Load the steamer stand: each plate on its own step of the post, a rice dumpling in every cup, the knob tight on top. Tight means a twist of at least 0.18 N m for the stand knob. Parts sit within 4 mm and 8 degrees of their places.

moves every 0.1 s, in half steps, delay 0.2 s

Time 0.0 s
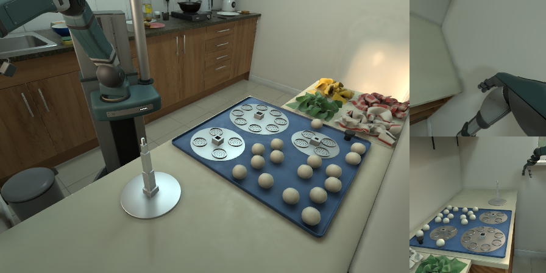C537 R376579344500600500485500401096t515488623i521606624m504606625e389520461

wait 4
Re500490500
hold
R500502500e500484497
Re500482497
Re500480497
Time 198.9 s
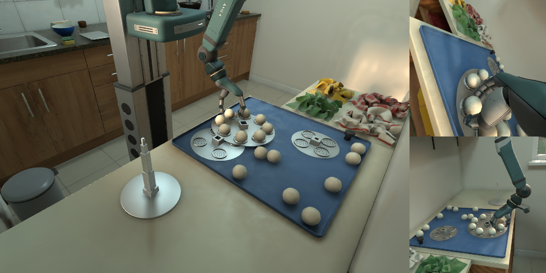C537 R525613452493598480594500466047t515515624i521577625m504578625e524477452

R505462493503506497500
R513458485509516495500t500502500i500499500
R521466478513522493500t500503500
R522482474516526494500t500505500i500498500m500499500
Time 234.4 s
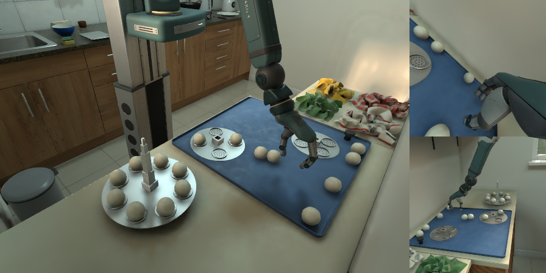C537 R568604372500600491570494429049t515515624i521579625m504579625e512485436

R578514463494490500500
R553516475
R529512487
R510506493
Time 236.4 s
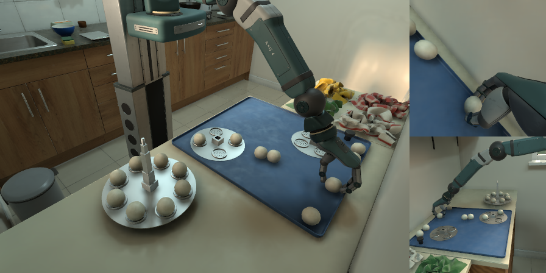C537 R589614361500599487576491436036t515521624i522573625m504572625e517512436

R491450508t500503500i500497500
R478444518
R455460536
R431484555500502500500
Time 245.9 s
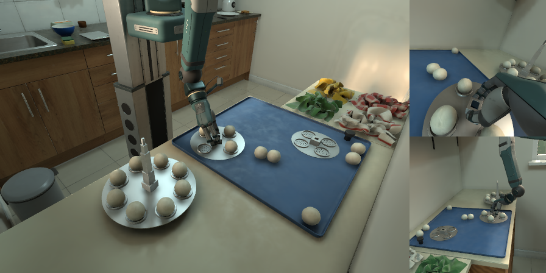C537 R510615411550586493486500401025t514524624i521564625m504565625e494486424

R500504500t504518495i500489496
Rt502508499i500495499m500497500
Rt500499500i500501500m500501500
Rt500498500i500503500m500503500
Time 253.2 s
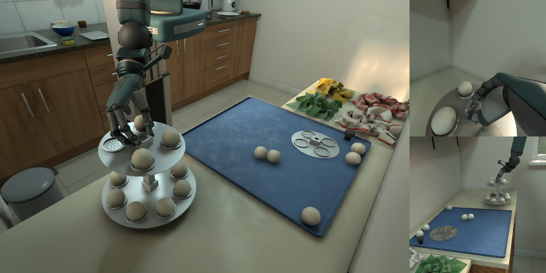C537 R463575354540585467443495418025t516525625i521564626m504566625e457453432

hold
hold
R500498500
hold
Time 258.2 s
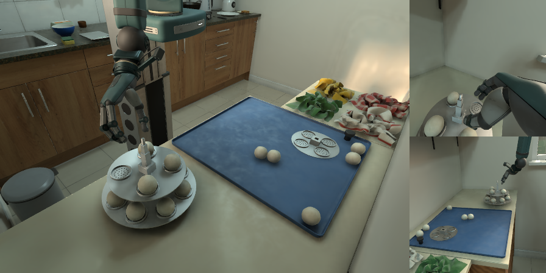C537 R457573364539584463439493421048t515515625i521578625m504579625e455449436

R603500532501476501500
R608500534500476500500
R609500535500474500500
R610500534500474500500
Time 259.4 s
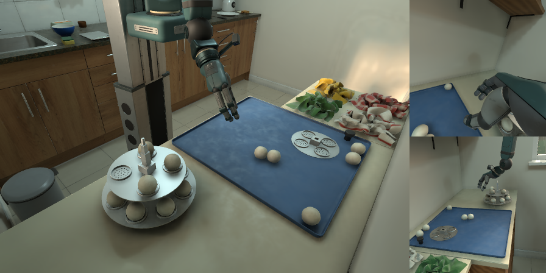C537 R523573387550586488491491401048t515515625i521578625m504579625e487447445

R560554521500486500500
R540582514500492500500
R526602511500494500500
R518606511500496500500
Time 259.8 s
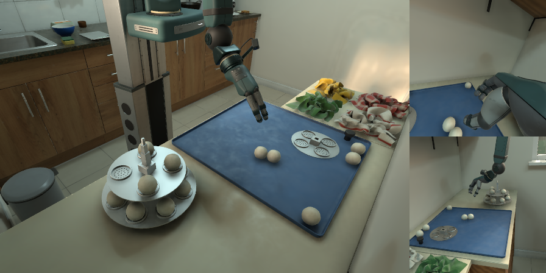C537 R539581392550587495504491400048t515515625i521578625m504579625e497457441

R515600510499496499500
R512576508
R507548505
R501522501500500500500
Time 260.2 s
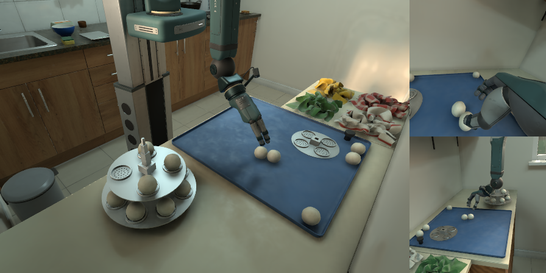C537 R544603394550586496508491401048t515515625i521578625m504579625e505476434

hold
hold
hold
R500500500
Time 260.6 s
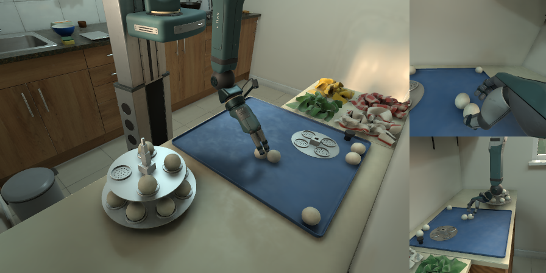C537 R544608395550586496508491401048t515515625i521578625m504579625e506479433

R500508500
R500520497
R500528497t500506500i500495500m500495500
R500532497
R500524497t500506500i500495500m500495500
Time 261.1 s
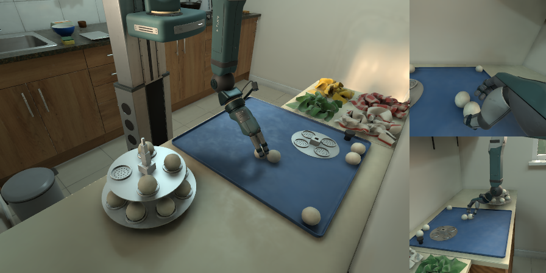C537 R544611394550586496508491401047t515516625i521577625m504578625e507483432

R499512499t500501500i500495500m500495500
Rt500499500i500495500m500495500
Ri500499500m500495500
Rt500502500i500499500m500499500
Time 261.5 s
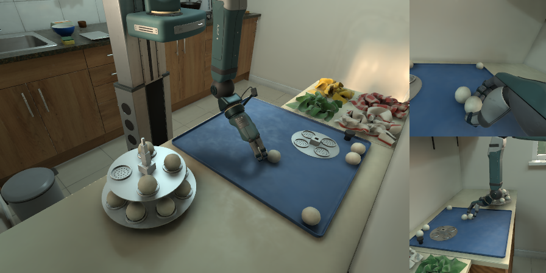C537 R544614394551586496508491401037t515519625i521571626m504571626e507486431

Rt500506499i500497499
hold
R499492501t500506499i500496499m500498499
R500476500
R501450499
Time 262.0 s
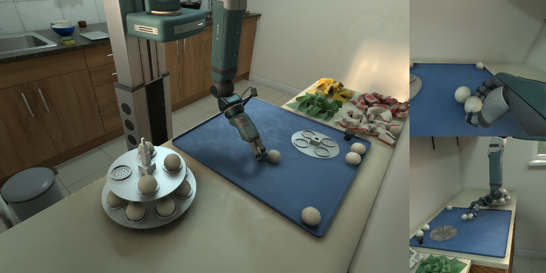C537 R544614394550586496508491401035t515521624i521571625m504571626e507485432

R500422500
R500404500
R501396501
R501394501
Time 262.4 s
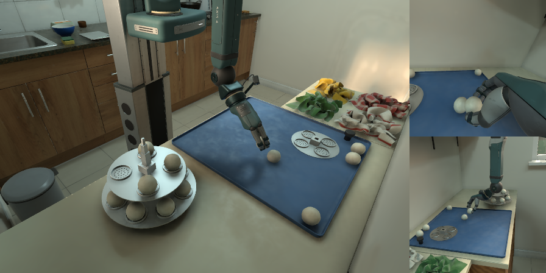C537 R544598394550586496508491401034t515521624i521571625m504570625e504471436

R503394500
R499398499
R494406497500502500500
R478426491500506500500
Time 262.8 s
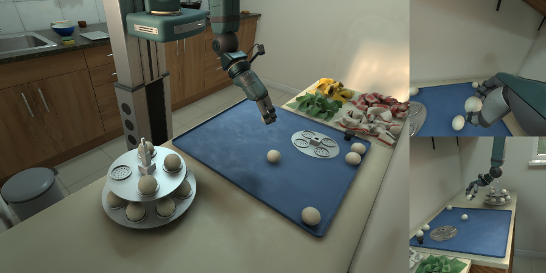C537 R544575394550586496508491401033t515522624i521570625m504570625e496451446

R450458478501512501500
R426482467501518501500
R411496460500522500500
R405500457500522500500
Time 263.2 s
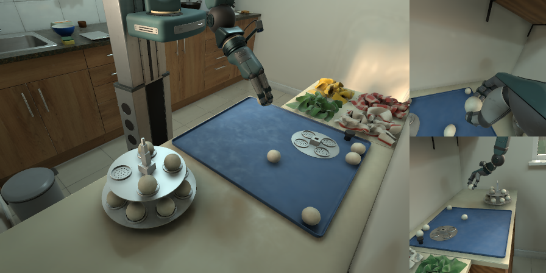C537 R534565390550586492499492400033t515522624i521570625m504570625e487442451

R401500458500524500500
R398500458500524500500
R400500457499524501500
R398500455499524501500
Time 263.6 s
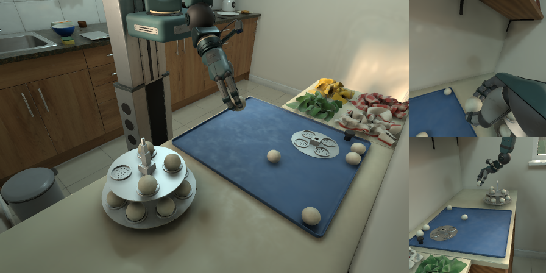C537 R513564380548586484482492402033t515522624i521570625m504570625e478441448

R398500455500524500500
R397500456500524500500
R398500458499522501500
R398500458499522501500
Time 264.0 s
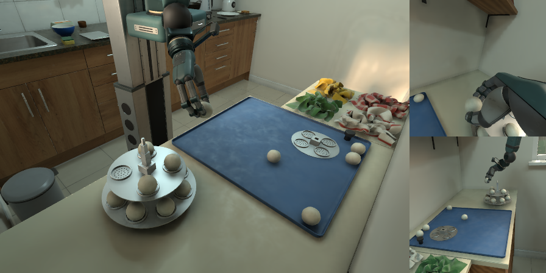C537 R492564371545586475464492407033t515522624i521570625m504570625e469442444

R397500456501522501500
R398500458501522501500
R398500458499520501500
R401502458499520501500
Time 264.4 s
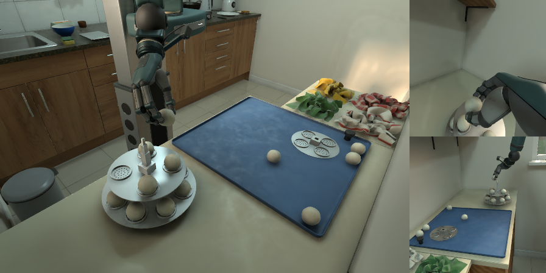C537 R470564361540586469450492414033t515522624i521570625m504570625e460444441

R404504461500518500500
R422516469500514500500
R448536480499508501500
R472554490499504501500
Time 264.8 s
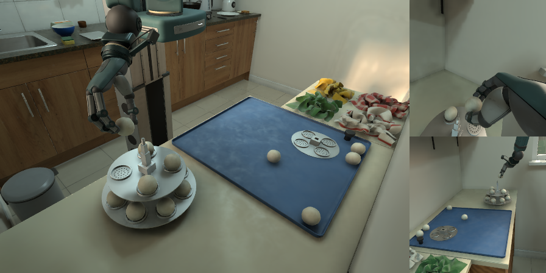C537 R451566353535586464439492421033t515522624i521570625m504570625e452448438

R487562498
R496562501
R499564501
R499558501
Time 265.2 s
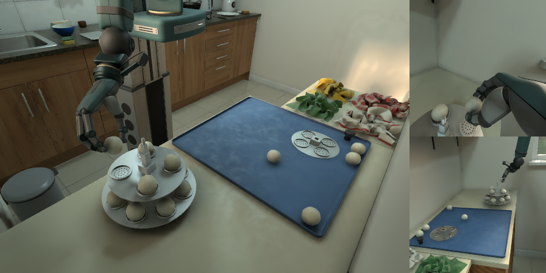C537 R448579351534586463438491422033t515522624i521570625m504570625e450457430

R499546501
R499528501
R499512501
hold
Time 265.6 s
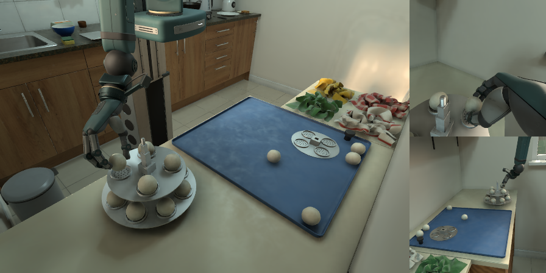C537 R448589351534586463438491422033t515522624i521570625m504570625e449465425

R500500500
hold
R500504500
R501508501
R501512501
R501514501
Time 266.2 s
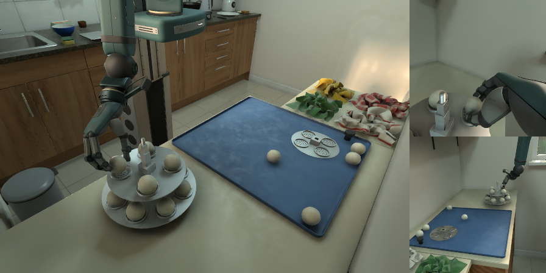C537 R448590351534586463438491422033t515522624i521570625m504570625e449466424

R501512501t501502500i500499500
Rt500499500i500499500m500499500
R501502501t500498500i500502500m500502500
Rt500496500i500504500m500505500
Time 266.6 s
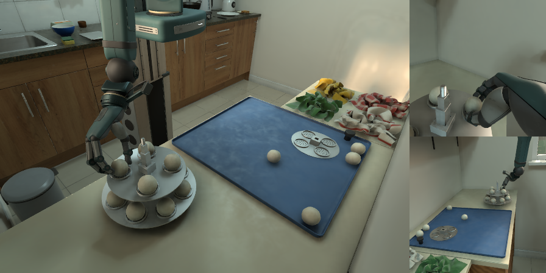C537 R448593352534586463438491422033t515522624i521570625m504570625e449468423

Rt500493500i500508500m500509500
Rt500495500
hold
hold
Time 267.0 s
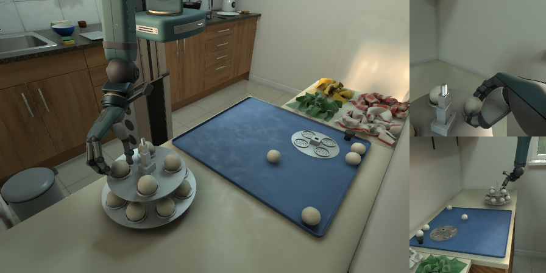C537 R448593352534586463438491422044t515517624i521576625m504576625e449469423

R501484501t500502500i500499500m500499500
R501462504t500506500i500497500
R503430506t500504500i500496500m500495500
R505406506t500504500i500498500m500499500
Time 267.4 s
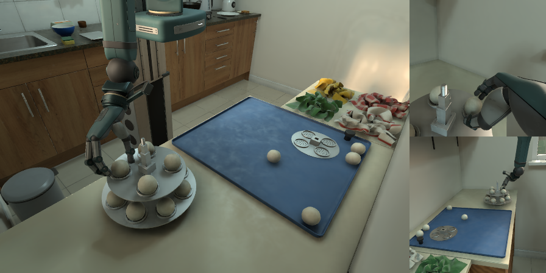C537 R448591352534586463438491422047t515516624i521578625m504578625e449465425

R510398507500498500500t500501500i500498500m500497500
R518408511501496501500t500504500i500498500m500499500
R545436519504490502500t500499500i499500500m500499500
R571468527506482503500t500499500i500499500m500499500
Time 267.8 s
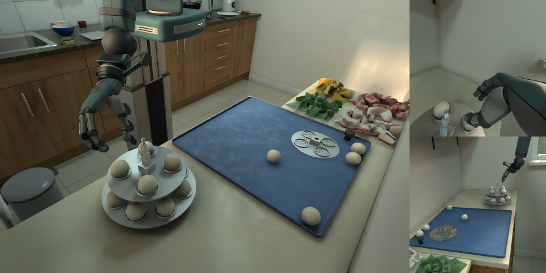C537 R449571354535586463438491422040t515520624i521575625m504575625e452449437

R591488533505476506500
R602496536505474506500
R606500538507472507500
R609500538507470507500
